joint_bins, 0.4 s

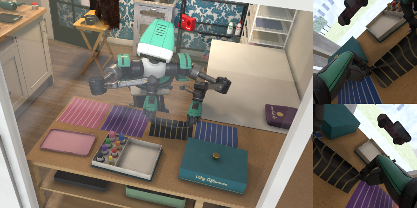R joints 117 36 -76 113 63 -101 82, 557 -68 900, 1 -1 -100, 98 -19 1, 0, tips 14 37 125, 24 48 125, 6 49 125, -10 43 56, -22 41 51. L joints 103 47 -61 102 74 -80 24, 619 136 904, 1 0 -100, -89 45 -1, 0, tips 16 -43 123, 21 -57 125, 4 -53 123, -10 -40 66, -22 -39 60. Torso joints 88. Base. Camera 1880 -330 1993, -79 17 -59, 16 99 7

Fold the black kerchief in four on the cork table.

134 125 134 110 132 127 112 0 128 128 128 128 128 128 128 128 128 128 128 128 128 128 128 137 115 130 108 130 121 121 0 128 128 128 128 128 128 128 128 128 128 128 128 128 128 128 128 128 128 128
